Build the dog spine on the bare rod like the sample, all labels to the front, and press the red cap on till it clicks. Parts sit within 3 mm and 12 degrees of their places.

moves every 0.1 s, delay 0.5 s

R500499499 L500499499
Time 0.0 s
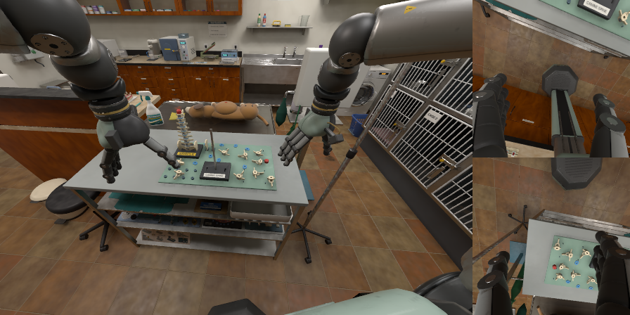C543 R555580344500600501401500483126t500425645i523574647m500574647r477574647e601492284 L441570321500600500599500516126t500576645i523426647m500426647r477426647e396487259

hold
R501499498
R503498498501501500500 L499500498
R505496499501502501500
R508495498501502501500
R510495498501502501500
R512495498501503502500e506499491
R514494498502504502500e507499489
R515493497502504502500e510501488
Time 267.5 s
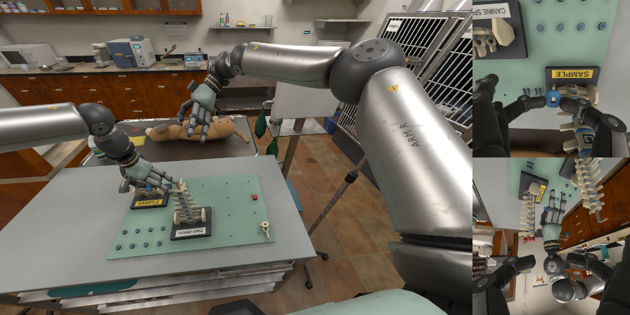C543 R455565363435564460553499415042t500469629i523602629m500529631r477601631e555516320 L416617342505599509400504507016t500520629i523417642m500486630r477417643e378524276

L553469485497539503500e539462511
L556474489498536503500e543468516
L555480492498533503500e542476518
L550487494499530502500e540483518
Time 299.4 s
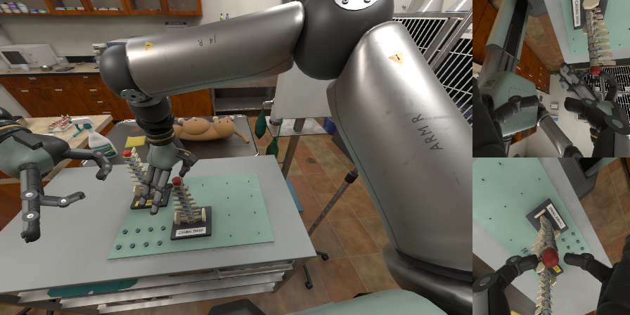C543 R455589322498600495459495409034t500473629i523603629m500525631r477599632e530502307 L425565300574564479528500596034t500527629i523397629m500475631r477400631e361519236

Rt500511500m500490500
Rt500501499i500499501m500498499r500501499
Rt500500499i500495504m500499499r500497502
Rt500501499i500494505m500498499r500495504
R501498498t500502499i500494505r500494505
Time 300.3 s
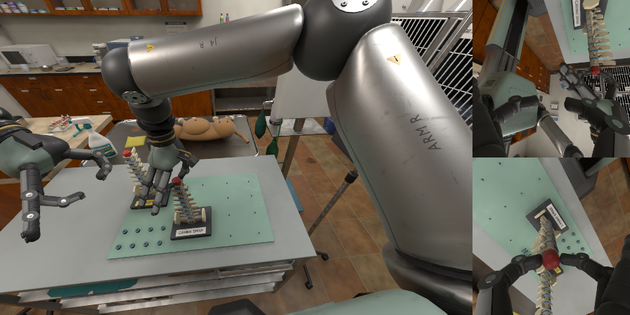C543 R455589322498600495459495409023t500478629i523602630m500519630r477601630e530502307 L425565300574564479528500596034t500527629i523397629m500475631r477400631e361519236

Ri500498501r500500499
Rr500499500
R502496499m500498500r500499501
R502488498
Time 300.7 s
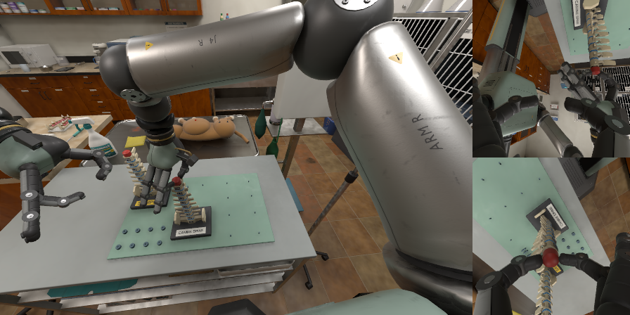C543 R455588322498600495459495409021t500479629i523594636m500518630r477595636e530501307 L425565300574564479528500596034t500527629i523397629m500475631r477400631e361519236

R501482498r500499501
R501480499t500502500m500498500r500499500
R501486499r500501499
R502494499t500502501i500512491m500499501r500512491
Rt500501500i500511492m500499500r500511492
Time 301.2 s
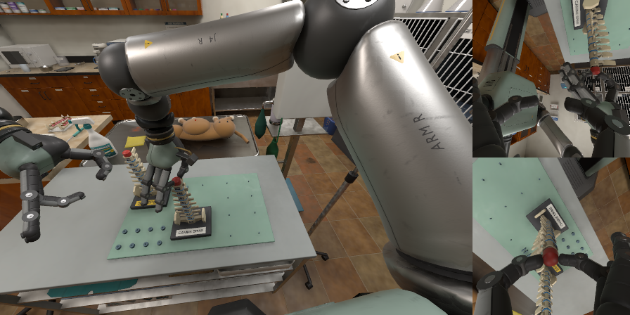C543 R455587322498600495459495409018t500480629i523590638m500517630r477592637e530501307 L425565300574564479528500596034t500527629i523397629m500475631r477400631e361519236

Rt500501499i500506496m500498499r500504497
R501499499t500499500i500505496m500500501r500503497
Rt500501499i500500501m500498499r500501499
Ri500496503r500498501
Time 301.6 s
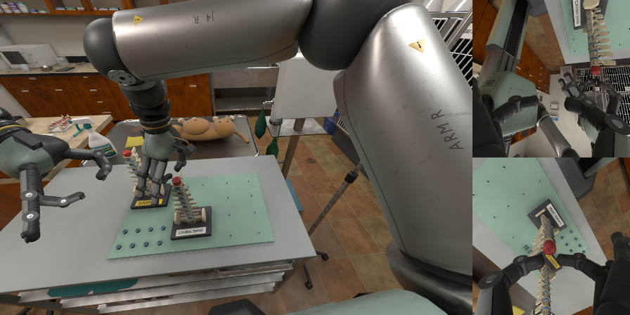C543 R455581322498600495459495409015t500482628i523590638m500514630r477591638e530498304 L425565300574564479528500596034t500527629i523397629m500475631r477400631e361519236

Rt500500501i500501499m500502501r500502498
R510507495501502500500t500496501i500503497m500506501e507498501
R524518489503505499500t500493501i500504497m500510501e520498506
R532523486503507499500t500489501i500504496m500511500e525502511
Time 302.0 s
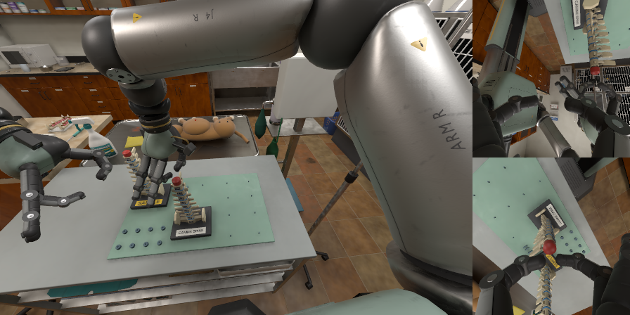C543 R455580322498600495459495409012t500483628i523600631m500513630r477599632e530498304 L426565300574564479528500596034t500527629i523397629m500475631r477400631e361519236

R531523486503507499500t500490500i500504496m500510500
R522516490502505499500t500493500i500503497
R508506495
hold
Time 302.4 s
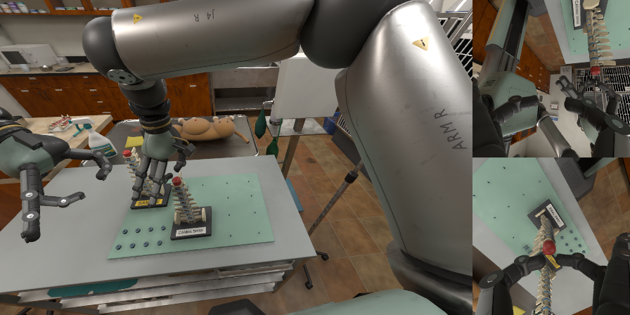C543 R456581322498600496458495409014t500483629i523598633m500514630r477601630e532497304 L426565300574564479528500596034t500527629i523397629m500475631r477400631e361519236

R500499498
R502499499
R513503501500505500500
R529510503500512500500
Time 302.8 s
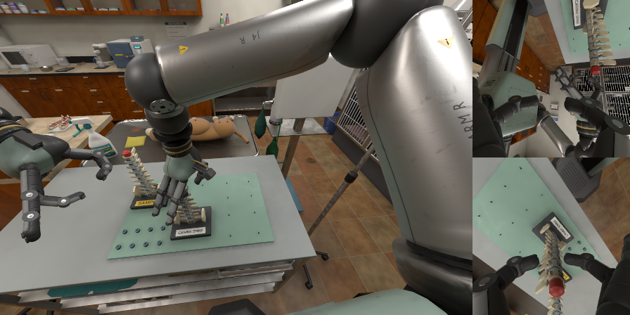C543 R467591317499600500450500414035t500473629i523602629m500526630r477602629e541498308 L425565300574564479528500596034t500527629i523397629m500475631r477400631e360519236

R542517507500520500500
R552525512499528499500
R552532518498533499500e540523515
R547537524498537499500e536526514
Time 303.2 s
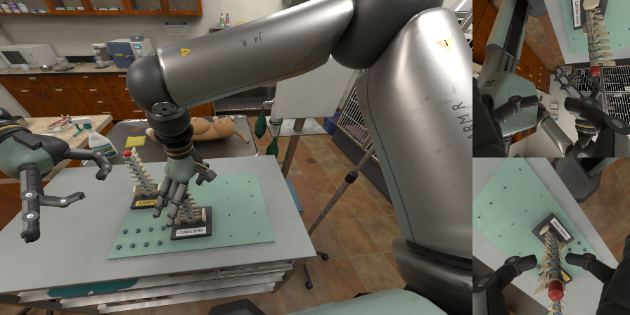C543 R467591316500600500449500414038t500471629i523603629m500527631r477602629e542498308 L425565300574564479528500596034t500527629i523397629m500475631r477400631e361519236

R543540528499540499500
R540541530499540499500
R541540532500539499500
R542537532502537500500
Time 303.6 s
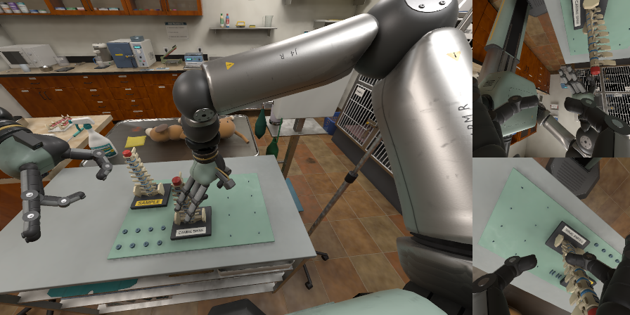C543 R484598320500600499426500432038t500471629i523603629m500527631r477602629e556504314 L426565300574564479528500596034t500527629i523397629m500475631r477400631e361519236

R536530526503530500500e524520501
R528522520503523499500
R517511512503513499500
R507504503502505500500
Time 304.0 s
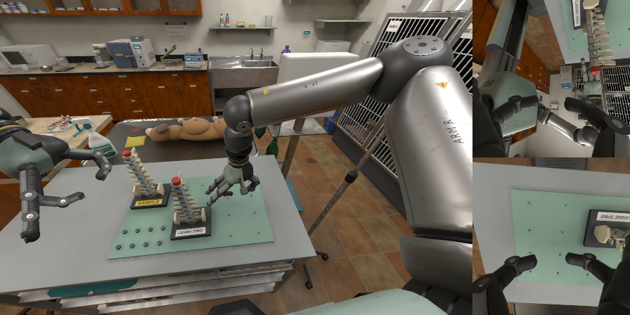C543 R503616332500600496401500484038t500471629i523603629m500527631r477602629e571517320 L425565300574564479528500596034t500527629i523397629m500475631r477400631e360519236

hold
R500499499
hold
hold
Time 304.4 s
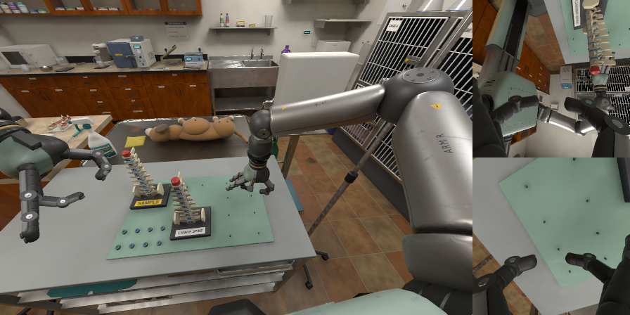C543 R518630344500600499405500531038t500471629i523603629m500527631r477602629e582527320 L425565300574564479528500596034t500527629i523397629m500475631r477400631e360519236

R495482498505490499500 L500504514501495503500
R489463497511479497500 L498509530501489506500
R485448495516471498500 L496513542501485509500
R483440494518466499500e503460481 L495517550501482511500t500501500m500498500
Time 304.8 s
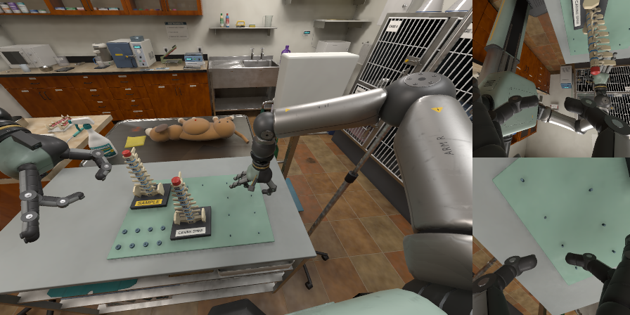C543 R520631345500600500407500536038t500471629i523603629m500527631r477602629e584528320 L425565300574564479528500596034t500527629i523397629m500475631r477400631e360519236

R483437495519464501500e512463476 L497521553500479512500e506503527
R483436496519463504500e525472473 L500525554499475513500e507505528
R484436496518463508500e538485472 L503530552498471514500e509503527
R483437496516463510500e545497473 L506534548497469515500
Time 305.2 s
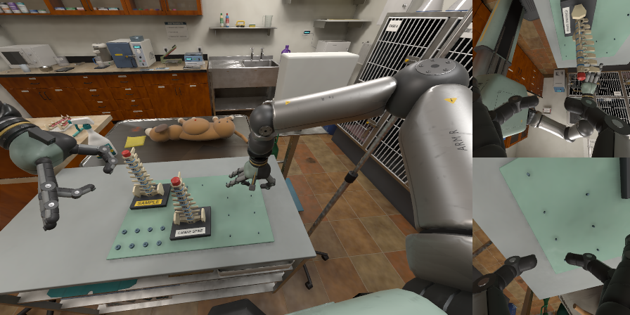C543 R516620345501599512401499515038t500471629i523603629m500527631r477602629e582522319 L424568309571569487517501598034t500527629i523397629m500475631r477400631e361520238

R484438497515463512500e547510475 L508539544495466515500
R485441498513465513500e544518478 L509543541493464514500
R487450498510471513500e534518483 L511547539490462513500
R490465499507479510500 L511549537489462512500
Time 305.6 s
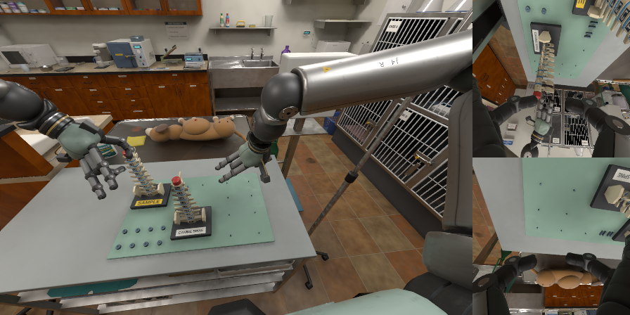C543 R509596344488593535405500467038t500471629i523603629m500527631r477602629e589507308 L423577331561579505490502599036t500528629i523397629m500474631r477400631e364520249

R495482500503489505500 L509549536488462510500
R498494499501496502500 L505550534487463508500
L500548531487466505500
L495545527488470503500e555530542
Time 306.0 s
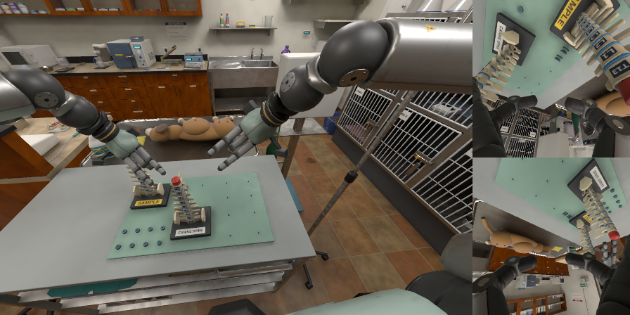C543 R500565343449577538441500420038t500471629i523603629m500527631r477602629e607509297 L425596353532592522437503578037t500528629i523397629m500473631r477400631e371520265

L488542524491475502500
L481544522493478501500e549542528
L481541516495484500500
L488533509498492500500
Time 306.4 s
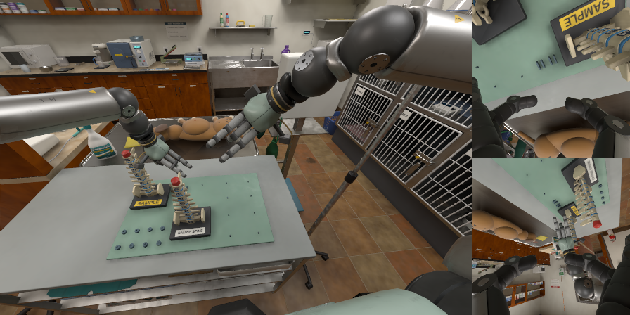C543 R498558343439572533453500412038t500471629i523603629m500527631r477602629e613513293 L428619369508599514405503533037t500528629i523397629m500473631r477400631e391525288

L494520503500497500500
L497509499
hold
hold
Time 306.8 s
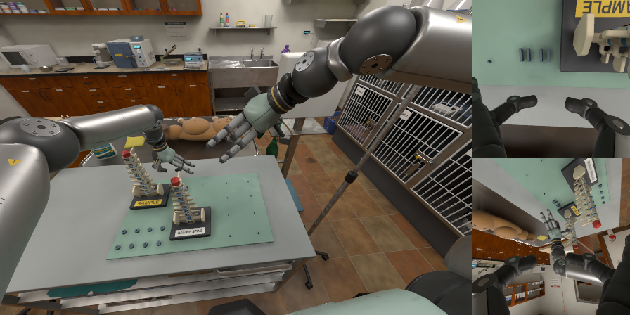C543 R498558343439572533453500412038t500471629i523603629m500527631r477602629e613513293 L422638379503600501400503496037t500528629i523397629m500473631r477400631e413540303

hold
hold
hold
R498500499 L498499496
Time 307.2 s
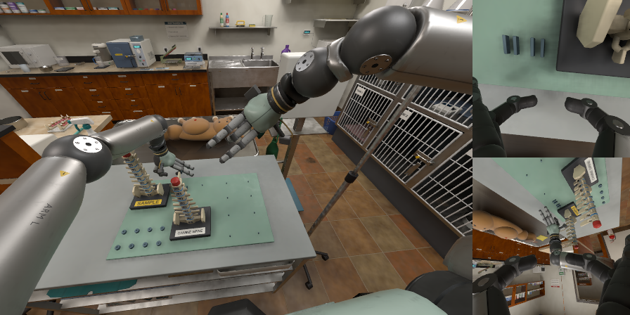C543 R498558343439572533453500412038t500471629i523603629m500527631r477602629e613513293 L420646381503600500400503491037t500528629i523397629m500473631r477400631e421551306

R497500498 L497499496
R498499498
hold
hold
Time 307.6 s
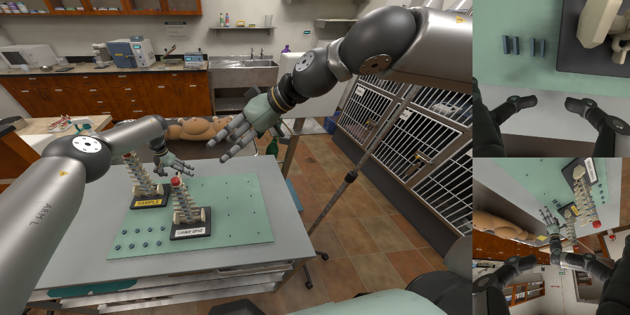C543 R498558343439572533453500412038t500471629i523603629m500527631r477602629e613513293 L420646381503600501400503491037t500528629i523397629m500473631r477400631e421551306

L501497496500499500500
L506484491499496500500
L511468485498493500500
L516453479497491500500
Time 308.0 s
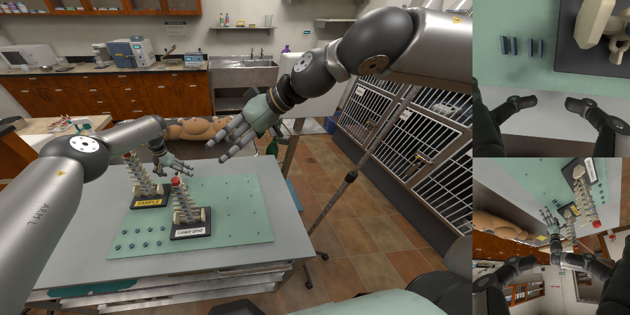C543 R497559343439572533453500412038t500471629i523603629m500527631r477602629e613513294 L419646381503600501400503491037t500528629i523397629m500473631r477400631e420551306

L519444475497488499500
L518441473497486499500e486458486
L514443471497485500500e490455484
L505449469498484501500e485457478
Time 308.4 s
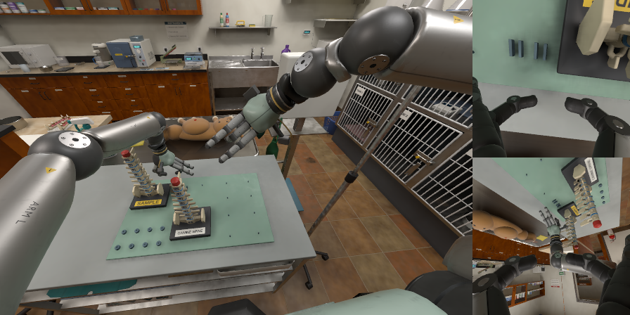C543 R497559343439572533453500412038t500471629i523603629m500527631r477602629e613513293 L421641379503600500401503487037t500528629i523397629m500473631r477400631e418548305

L494457466500483501500e479462474
L481461462501482502500e471467467
L474467461501483503500e472472465
L477472466501487502500e480476470
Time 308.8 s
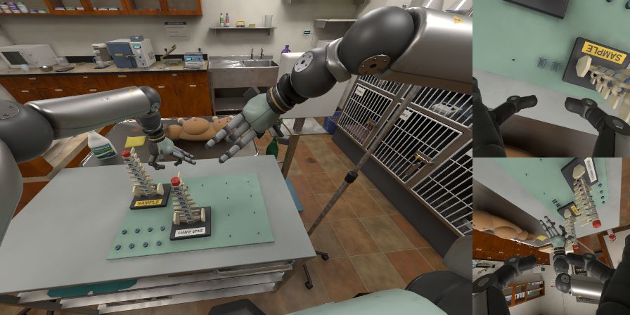C543 R497558343439572533453500412038t500471629i523603629m500527631r477602629e613513293 L429617369504600497405503469037t500528629i523397629m500473631r477400631e409531300

L485479475500492501500e488484479
L493489487
L498496496
hold
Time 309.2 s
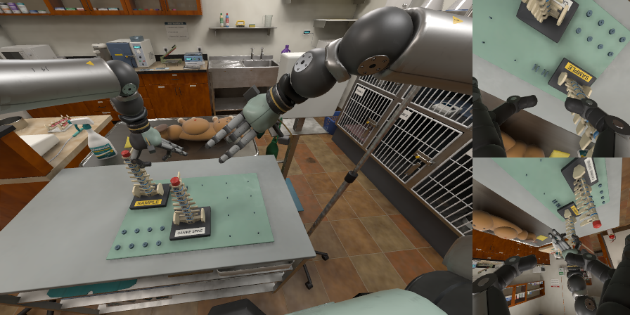C543 R497559343439572533453500412038t500471629i523603629m500527631r477602629e613513294 L424599354502600500416501445037t500528629i523397629m500473631r477400631e398513288

hold
hold
hold
hold
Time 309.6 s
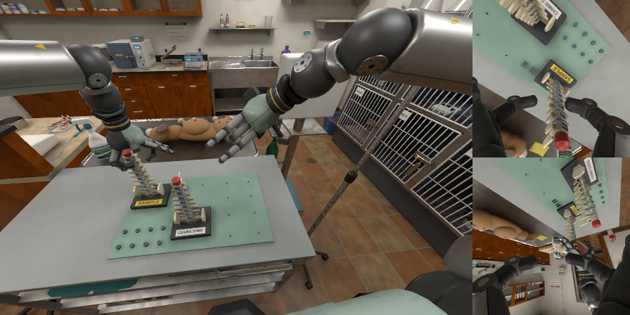C543 R497559343439572533453500412038t500471629i523603629m500527631r477602629e613513294 L419592346500600500423501437037t500528629i523397629m500473631r477400631e391506277

L501499499
hold
hold
hold
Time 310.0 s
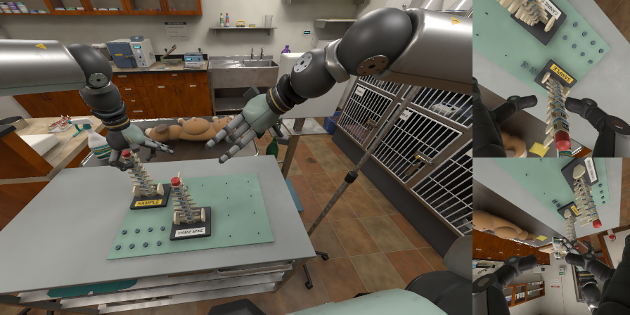C543 R497559343439572533453500412038t500471629i523603629m500527631r477602629e613513294 L419592346500600500422500437037t500528629i523397629m500473631r477400631e391506277

hold
L509510505500508500500
L519523512500518500500
L527534517500526500500
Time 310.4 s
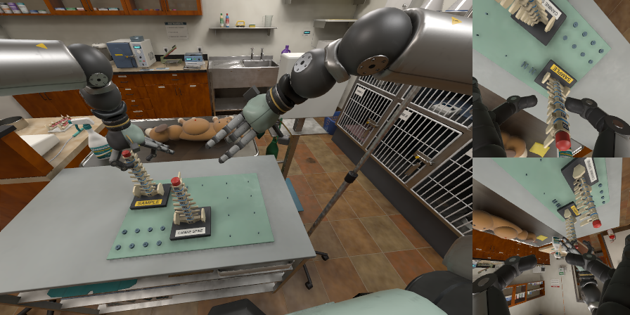C543 R497559343439572533453500412038t500471629i523603629m500527631r477602629e613513294 L419592346500600500422500437037t500528629i523397629m500473631r477400631e391506277

L532539521501531500500
L535542523501534500500
L535542522501534500500e532528532
L535542521501534500500e531535531
L532539520501531500500e532533526
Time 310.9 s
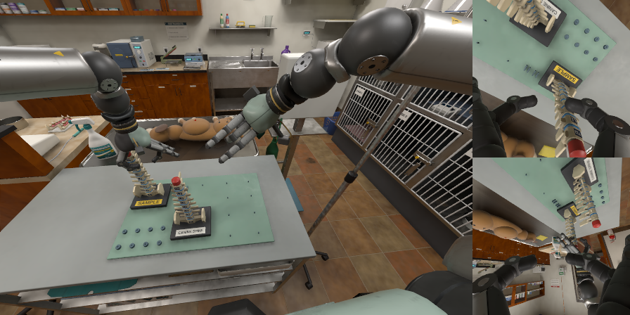C543 R497559343439572533453500412038t500471629i523603629m500527631r477602629e613513294 L423597349500600500415500448037t500528628i523397629m500473631r477400631e394508282

L526532516501525499500
L517521511501518499500
L508510505501510500500
hold
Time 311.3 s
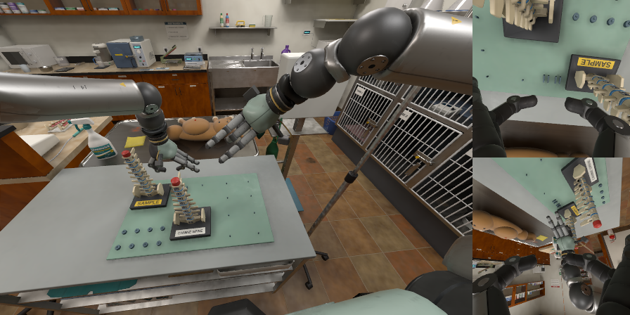C543 R497559343439572533453500412038t500471629i523603629m500527631r477602629e613513294 L438615359500600500400500495037t500528629i523397629m500473631r477400631e407517294

hold
hold
hold
hold
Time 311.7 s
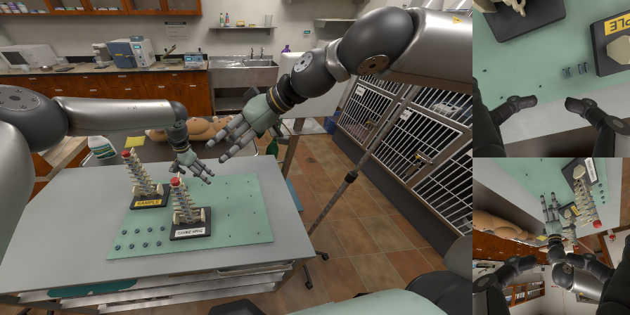C543 R497559343439572533453500412038t500471629i523603629m500527631r477602629e612513293 L449629366500600500406500533037t500528629i523397629m500473631r477400631e418527302

hold
L499499499
hold
L499500499
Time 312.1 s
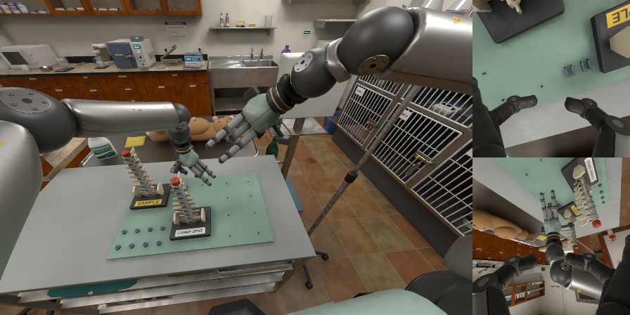C543 R497558343439572533453500412038t500471629i523603629m500527631r477602629e613513294 L450630367500600500407500536037t500528629i523397629m500473631r477400631e419528303

hold
hold
R501515504496510494500
R503532510492520488500
R502544515488527485500e452478524
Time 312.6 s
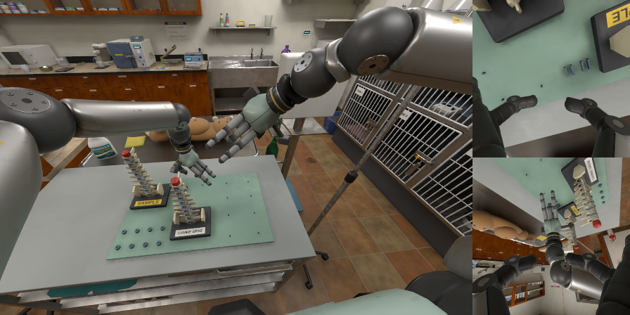C543 R497559343439572533453500412038t500471629i523603629m500527631r477602629e613513294 L450630367500600500407500536037t500528629i523397629m500473631r477400631e419528303

R504553519485533483500e438481529
R506557521482535484500e434493532
R506557522480535486500
R507556522478534490500
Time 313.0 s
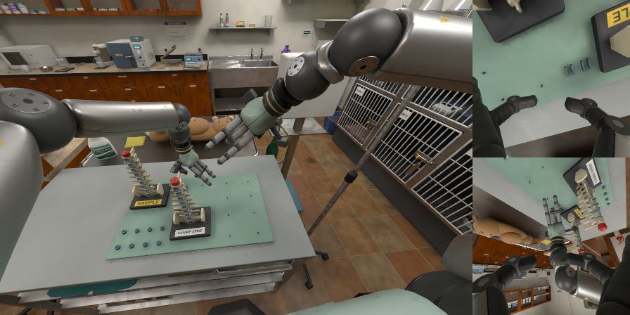C543 R498563345446577535444499417038t500471629i523603629m500527631r477602629e610511295 L450630367500600500407499536037t500528629i523397629m500473631r477400631e419528303

R508554520478533493500
R508544516482527496500
R505530511488519498500
R502514505494509499500
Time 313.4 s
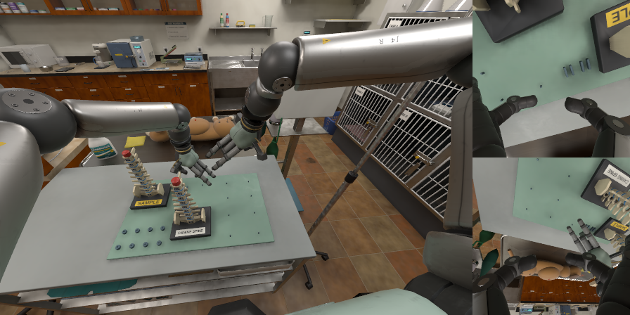C543 R501588353483594530412499453038t500471629i523603629m500527631r477602629e587505307 L450630367500600500407500536037t500528629i523397629m500473631r477400631e420528303

R501503500
hold
R500499498501500501500
hold
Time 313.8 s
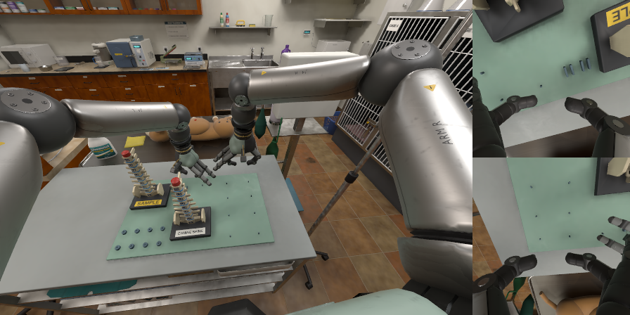C543 R504610360500600503400500496038t500471629i523603629m500527631r477602629e568516319 L450631366500600500407500536037t500528629i523397629m500473631r477400631e420528302

R500499500500500500500
R500499499
L499497499500501500500e500505501
L495489503501511499500e496505500
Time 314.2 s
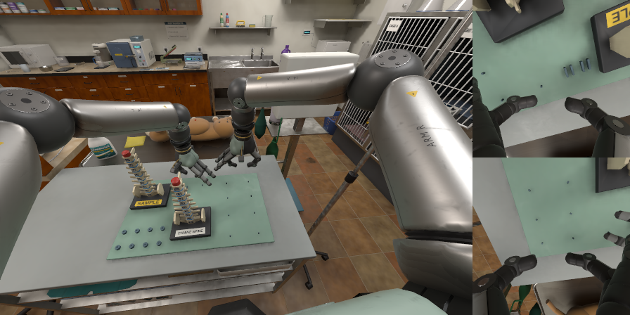C543 R505612362500600500400500501038t500471629i523603629m500527631r477602629e565520321 L450630367500600500407500536037t500528629i523397629m500473631r477400631e419528303

L489480507503522498500
L485472511504530497500
L481468510504535497500e491488493
L478468498504535497500e482486489
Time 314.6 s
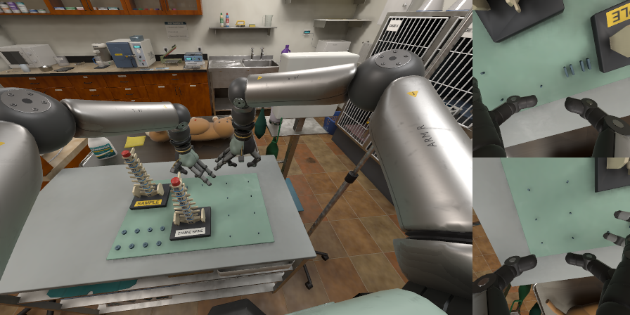C543 R505612361500600500400500501038t500471629i523603629m500527631r477602629e565520321 L450630367500600500407500536037t500528629i523397629m500473631r477400631e419528302

Re496498500 L476470483502533497500e472484482
L474472467501530499500e466481476
L472475454500526500500
L473480447499521501500
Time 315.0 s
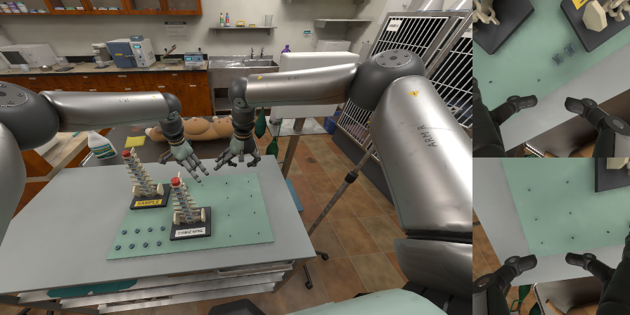C543 R505612361500600500400500501038t500471629i523603629m500527631r477602629e565520321 L445621371504600504425500567037t500528629i523397629m500473631r477400631e416525300

L475484445499517502500
L476488444499515503500
L476492444499515503500
L476501447499514503500e473496464
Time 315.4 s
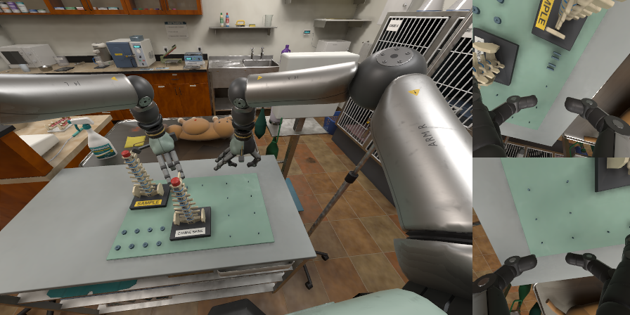C543 R505612361500600500400500501038t500471629i523603629m500527631r477602629e565519320 L434608362508600504465499594037t500528629i523397629m500473631r477400631e403517292

L477510449499514503500e475501467
L481522461499512502500e477515479
L485534474499509502500e480526493
L489546487500507502500e487531506
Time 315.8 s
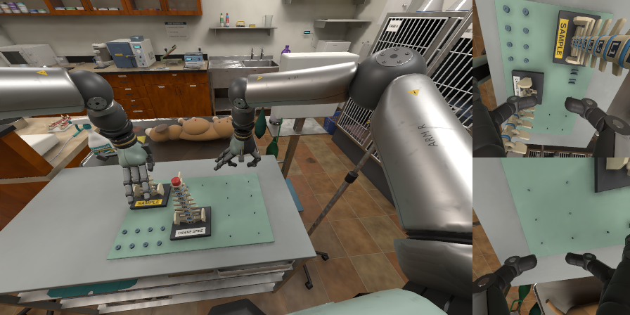C543 R505612362500600500400500501038t500471629i523603629m500527631r477602629e565519321 L423602339506600502490499600037t500528629i523397629m500473631r477400631e386510275

L492551496500506502500e491534513
L494543498500504502500e496527513
L497530498500502501500e497521509
L500515498e498513505
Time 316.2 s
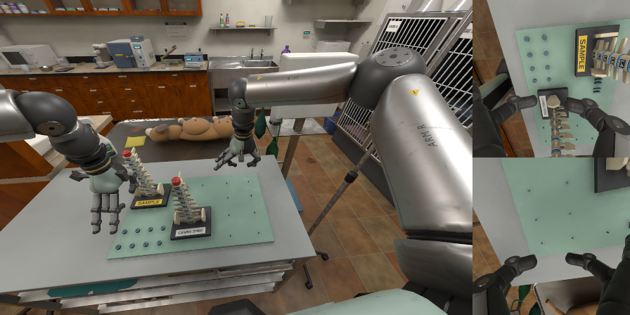C543 R505612362500600500400500501038t500471629i523603629m500527631r477602629e565519322 L413609320503600500510499599037t500528629i523397629m500473631r477400631e373511261

hold
L501499499
hold
hold
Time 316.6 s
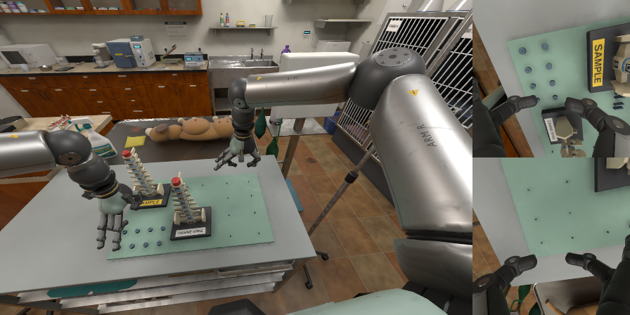C543 R505613362500600500400500501038t500471629i523603629m500527631r477602629e565519321 L409629317500600500518500598037t500528629i523397629m500473631r477400631e369525263

hold
L502499499
hold
hold
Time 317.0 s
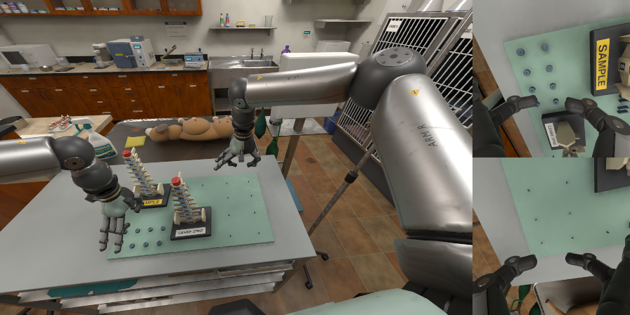C543 R505612362500600500400500501038t500471629i523603629m500527631r477602629e565519321 L409631317500600500518500598037t500528629i523397629m500473631r477400631e368528264

hold
R501501484500499500500
R501504466500498500500
R501506451500497500500
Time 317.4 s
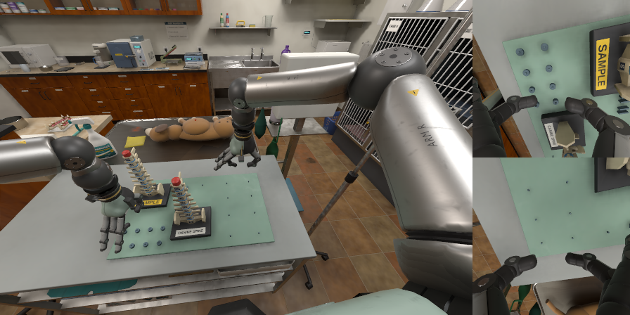C543 R505612362500600500400500501038t500471629i523603629m500527631r477602629e565519321 L409631317500600500518500598037t500528629i523397629m500473631r477400631e368528264

R500506442499496500500e513500498
R495504440499495500500e505498498
R488501440499494500500e495496499 L501499500
R479496444499493500500
R471492449499492499500
